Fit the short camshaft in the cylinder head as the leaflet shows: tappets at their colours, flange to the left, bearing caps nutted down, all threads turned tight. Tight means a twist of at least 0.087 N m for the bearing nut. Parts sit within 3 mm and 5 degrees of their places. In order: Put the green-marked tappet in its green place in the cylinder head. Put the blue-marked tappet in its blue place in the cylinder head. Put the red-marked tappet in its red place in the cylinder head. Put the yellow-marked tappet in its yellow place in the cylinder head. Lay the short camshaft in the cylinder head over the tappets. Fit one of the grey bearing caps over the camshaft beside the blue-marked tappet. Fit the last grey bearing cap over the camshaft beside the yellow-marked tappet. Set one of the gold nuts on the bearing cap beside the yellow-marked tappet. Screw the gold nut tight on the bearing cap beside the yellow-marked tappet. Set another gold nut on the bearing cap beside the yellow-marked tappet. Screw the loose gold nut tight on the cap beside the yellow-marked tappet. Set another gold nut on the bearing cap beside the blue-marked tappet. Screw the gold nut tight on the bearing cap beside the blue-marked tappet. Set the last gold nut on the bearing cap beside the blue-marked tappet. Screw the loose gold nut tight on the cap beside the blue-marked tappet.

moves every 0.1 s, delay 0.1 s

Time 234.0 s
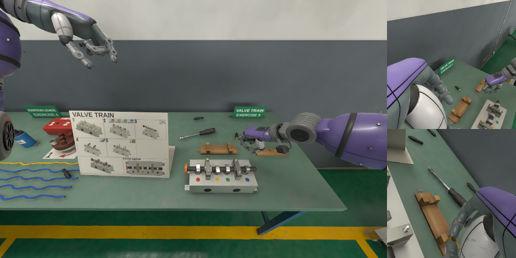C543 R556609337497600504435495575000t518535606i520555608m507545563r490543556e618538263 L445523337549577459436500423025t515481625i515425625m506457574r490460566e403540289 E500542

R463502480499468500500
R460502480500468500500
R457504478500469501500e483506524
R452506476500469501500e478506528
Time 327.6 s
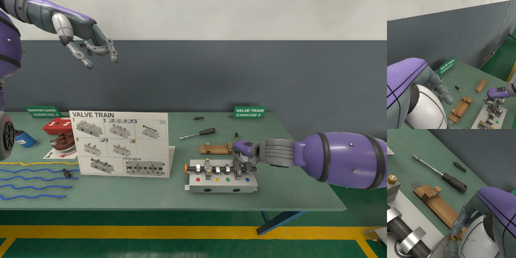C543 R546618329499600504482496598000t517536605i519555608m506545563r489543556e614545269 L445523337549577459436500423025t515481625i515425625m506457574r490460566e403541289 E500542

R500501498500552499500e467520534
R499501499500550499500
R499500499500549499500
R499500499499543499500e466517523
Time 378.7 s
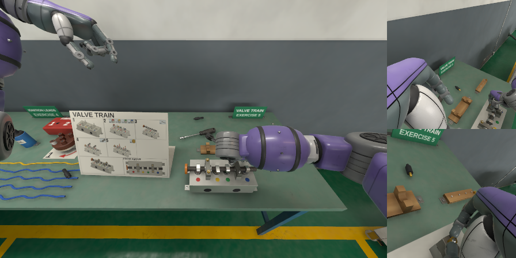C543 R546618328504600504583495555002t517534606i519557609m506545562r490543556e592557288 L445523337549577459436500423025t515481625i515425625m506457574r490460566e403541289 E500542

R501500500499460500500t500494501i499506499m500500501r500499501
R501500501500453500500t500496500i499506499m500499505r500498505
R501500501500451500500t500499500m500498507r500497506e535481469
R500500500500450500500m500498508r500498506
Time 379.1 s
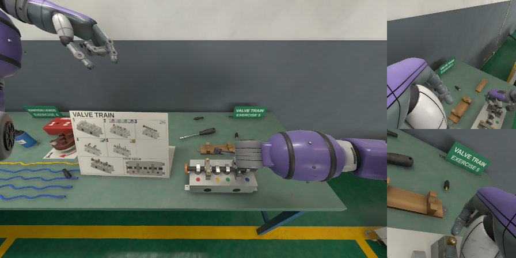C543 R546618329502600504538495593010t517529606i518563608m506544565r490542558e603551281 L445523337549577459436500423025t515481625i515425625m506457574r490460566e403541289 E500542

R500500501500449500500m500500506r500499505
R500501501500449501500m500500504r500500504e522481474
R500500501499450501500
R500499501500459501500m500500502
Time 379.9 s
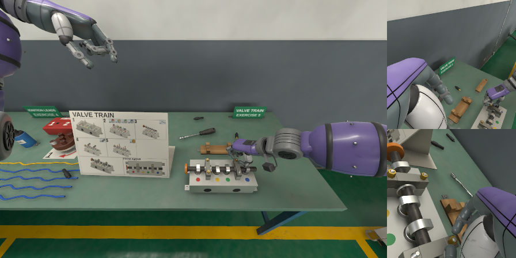C543 R546618329497600503431496572009t517530606i518564608m506543574r490540566e615536268 L445523337549577459436500423025t515481625i515425625m506457574r490460566e403541289 E500542

R501500501500479499500e495495507
R500500502500479500500
R499500499500479501500e501522497
R499500499500478500500e500524499
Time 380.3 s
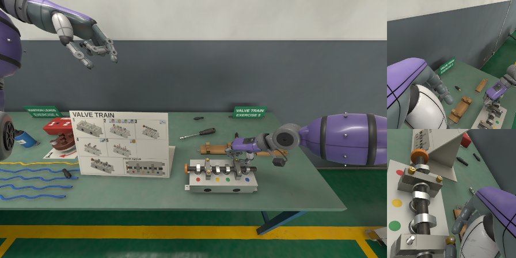C543 R546618329496600502413496548009t517530606i518564608m506543574r490540566e613533272 L445523337549577459436500423025t515481625i515425625m506457574r490460566e403541289 E500542

R500500499500470500500
R499501500499459500500
R498499501500453501500
R497500500500453500500
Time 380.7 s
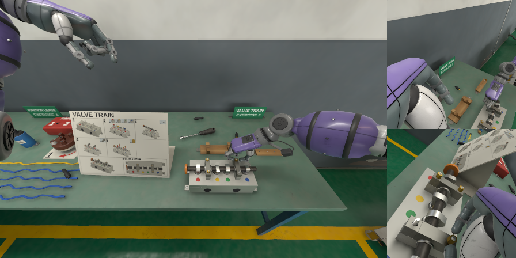C543 R545617329496600500400496504009t517530606i518564608m506543574r490540566e611542274 L445523337549577459436500423025t515481625i515425625m506457574r490460566e403541289 E500542

R498500499500460500500
R499500499500469500500
R501501500500482500500
hold
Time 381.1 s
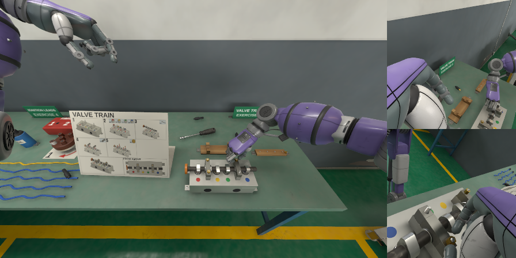C543 R545618328495600498411495454009t517530606i518564608m506543574r490540566e601546284 L445523337549577459436500423025t515481625i515425625m506457574r490460566e403541289 E500542

R500500500500498499500
hold
Rt500501500i500499500
R500501500500494500500t500505500i500495500
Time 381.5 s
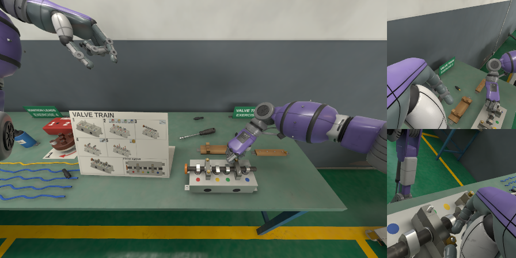C543 R545618329496600498413495450009t517530606i518564608m506543574r490540566e599547285 L445523337549577459436500423025t515481625i515425625m506457574r490460566e403541289 E500542

R500501500500485500500e487498510
R500500500500485500500i500495500
R500499500500492500500i500495500
Rt500501500i500495500
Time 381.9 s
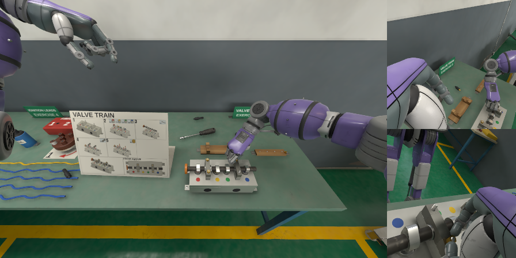C543 R545618329496600497421495438002t517534606i518560608m506543574r490540566e596547288 L445523337549577459436500423025t515481625i515425625m506457574r490460566e403541289 E500542

R500500500t500497500i500495500
R500500500500504500500t501503498i501495497m500500499r500500499
R500500501500510500500t502512493i503489492m500500497r500500497
R501500501500518500500t503519489i504483487
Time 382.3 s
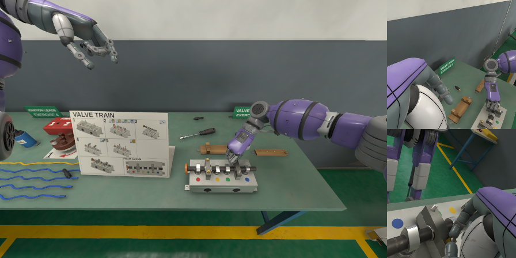C543 R545618329496600497420495440000t517534606i519556608m506543574r490540566e596547289 L445523337549577459436500423025t515481625i515425625m506457574r490460566e403541289 E500542

R501500500500523500500t502518489i502482487m500500497r500500497
R501500499500527500500t503520489i499481487m500500497r500500497
R501500501501527500500i503480486m500500497e520494482
R501500501500527500500t505520488i504480485m500500497r500500497
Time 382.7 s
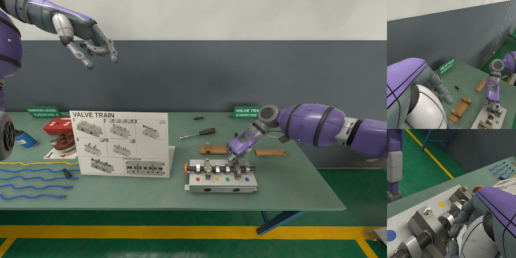C543 R545618329496600498407496464000t516536606i519556608m506543570r490540562e602547283 L445523337549577459436500423025t515481625i515425625m506457574r490460566e403541289 E500542

R501501501500527500500m500500497r500500497
R501501501500527500500
R501501501501527500500m500500497r500501498
R501501501500527500500
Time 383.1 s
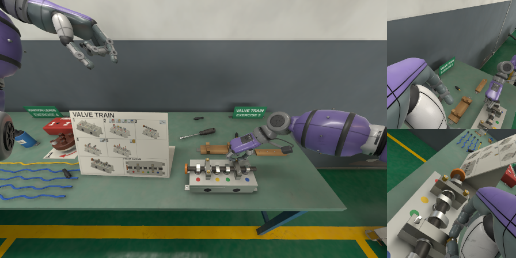C543 R545618329496600500400496506000t517536606i519556609m507543566r490540558e610544276 L445523337549577459436500423025t515481625i515425625m506457574r490460566e403541289 E500542

R501501501500527500500e509489489
R502501502500527500500m500501498r500501499
R502501502500527500500
R502501502500524500500
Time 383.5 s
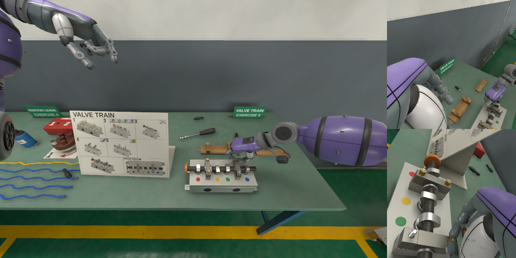C543 R545618329496600502410496542000t517536606i519556609m507544564r490542557e614540271 L445523337549577459436500423025t515481625i515425625m506457574r490460566e403541289 E500542

R502501501500520500500m500501499r499501499
R502501501500513500500
hold
hold
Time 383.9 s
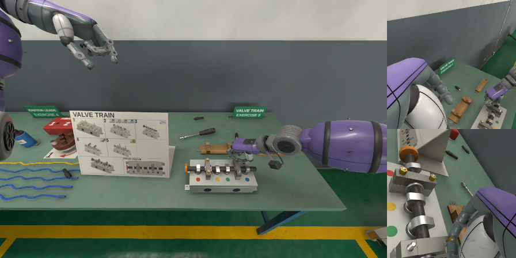C543 R546618329497600504422495562000t517536606i519556609m507545562r489543556e615538269 L445523337549577459436500423025t515481625i515425625m506457574r490460566e403541289 E500542

hold
R501500501t502513492i503486491
Rt501503498i501496498
R500500500t500499500i500501500
Rt500498500i500502500
R500501499t500498501i499503500
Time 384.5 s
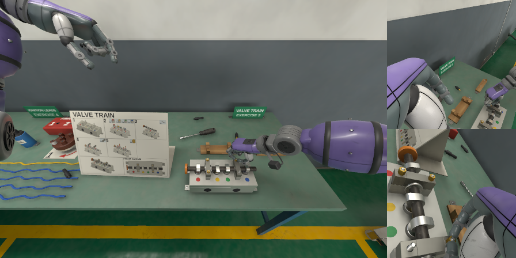C543 R546618329497600504422495563001t517535606i519557609m507545562r489543556e615538268 L445523337549577459436500423025t515481625i515425625m506457574r490460566e403541289 E500542

Rt500497501i499503500
Rt500494500i499507499m500499503r500499502
Rt500496499m500499506r500499505
Rt500499499
Rt500501500i500501500m500500506r501499506
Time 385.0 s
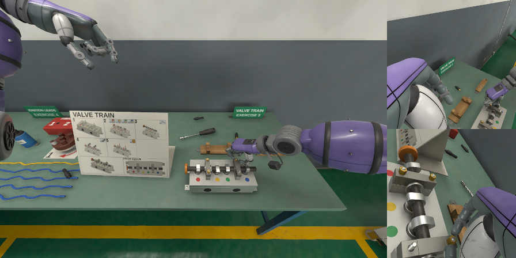C543 R546618329497600503422496563010t517529606i518563608m507544565r489542558e615538268 L445523337549577459436500423025t515481625i515425625m506457574r490460566e403541289 E500542

Rm500500506r501499505
R500499500500495500500r500499504
R500499501500488500500m500500503r500499503
R500500501500480500500
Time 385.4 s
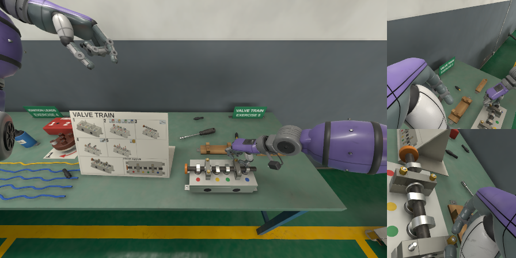C543 R546618329497600503421496561009t517530606i518565608m507544573r490541565e615538269 L445523337549577459436500423025t515481625i515425625m506457574r490460566e403541289 E500542

R499500500499476500500
R499500500500477501500
R498500500500482501500e495506507
R499501500500490501500
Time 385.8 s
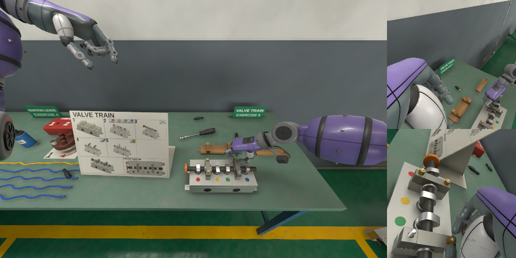C543 R545618329496600502407496535009t517530606i518565608m507544574r490540566e613540271 L445523337549577459436500423025t515481625i515425625m506457574r490460566e403541289 E500542

hold
hold
hold
hold
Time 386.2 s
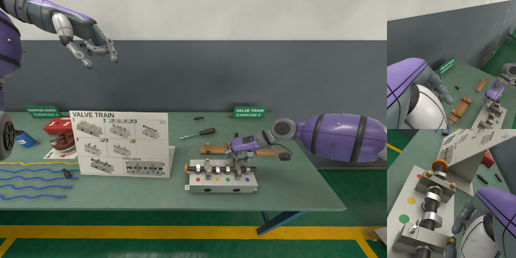C543 R545618329495600501404495527009t517530606i518565608m507544574r490540566e613540272 L445523337549577459436500423025t515481625i515425625m506457574r490460566e403541289 E500542

hold
hold
R501501500500500499500
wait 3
Rt500505500i500495500
hold
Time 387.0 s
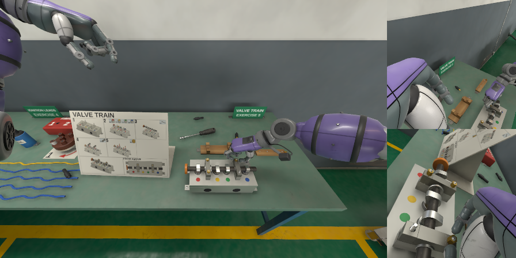C543 R545618329496600501404496527009t517530606i518565608m507544574r490540566e612540272 L445523337549577459436500423025t515481625i515425625m506457574r490460566e403541289 E500542

Ri500495500
Ri501495500
Rt500496500i500495500
R500500500i501495500
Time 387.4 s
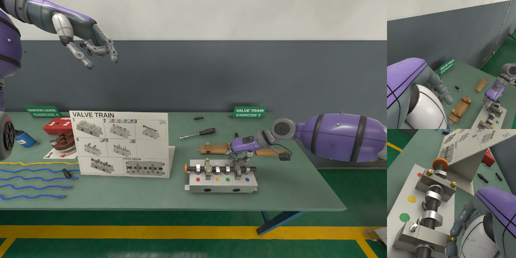C543 R545618329496600501404496527002t517534607i518558608m507544574r490540566e612540272 L445523337549577459436500423025t515481625i515425625m506457574r490460566e403541289 E500542

Rt501502498i501497498
Rt501512494i502490493m500500498r500500498
Rt502520490i503484488m500500497r500500497
Rt502519489i504482487m500500497
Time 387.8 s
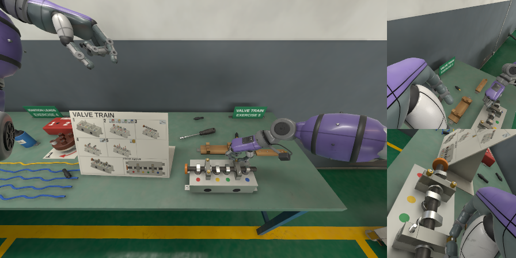C543 R545618329496600501404496527000t518535605i519556607m507544573r490540565e612540272 L445523337549577459436500423025t515481625i515425625m506457574r490460566e403541289 E500542

R500500500500503500500t502519489i504481487m500500497r500500497
R500500499500509500500t502519489m500500497r500500497
R500500499500515500500i504480486m500500497
R501501500500518500500t503519488m500500497r500500497
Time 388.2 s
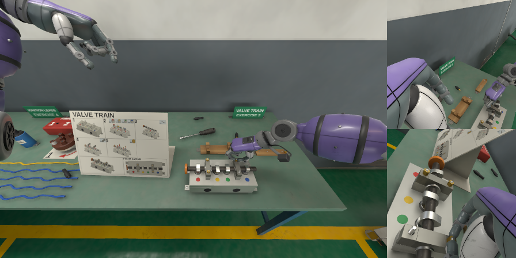C543 R545618329496600502406496535000t517536606i519556608m507544569r490540561e613540272 L445523337549577459436500423025t515481625i515425625m506457574r490460566e403541289 E500542

R501501500500519500500
R501501500500520500500m500500497r500501497
R501501499500520500500e504499494
R501501499500521500500m500500497r500501498
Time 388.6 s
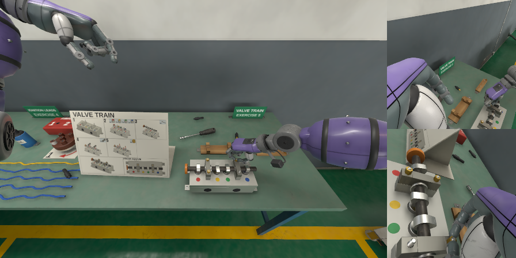C543 R546618329497600503417496556000t516536606i519556608m507544566r490540559e614536270 L445523337549577459436500423025t515481625i515425625m506457574r490460566e403541289 E500542

R501501499500521500500
R501501500500521500500
R501501500500521500500t506519488m500501499r500501499
R501501500500521500500
